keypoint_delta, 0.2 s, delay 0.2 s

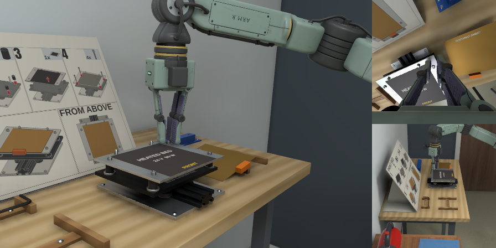R -29 176 712, 0 100 0, 89 0 45, 13. Base. Camera 259, 1 21 98, 100 -5 0

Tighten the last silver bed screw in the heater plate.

R497501494525500484474499520 B500500500
